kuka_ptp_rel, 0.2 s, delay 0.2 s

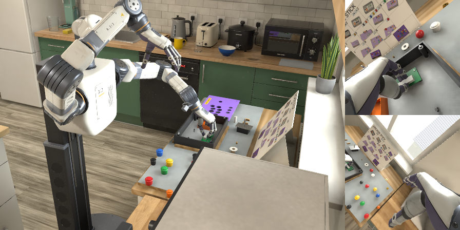R joints 143 40 -86 100 110 -94 51, 420 -120 519, 0 0 -100, 97 26 0, 96, tips 15 -12 123, 21 106 124, 4 106 125, -13 107 122, -28 104 102. L joints 56 67 -69 119 42 -63 56, 527 279 50, 3 0 -100, -100 4 -3, 9, tips 15 -36 123, 24 -60 125, 6 -60 125, -10 -43 56, -22 -41 51. Torso joints 702. Camera 795 -1181 897, -26 85 -45, 95 30 2

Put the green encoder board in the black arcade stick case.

L: PTP_REL {A1 0.09, A2 0.04, A3 0.05, A4 0.07, A5 0.12, A6 -0.09, A7 -0.04}
L: GRIP(8.2)
L: SET_thumb({thumb_x -1.5, thumb_y 15.1, thumb_z 5.0})
L: SET_index({index_x 1.3, index_y -7.9, index_z 2.7})
L: SET_middle({middle_x 0.4, middle_y -7.5, middle_z 3.0})
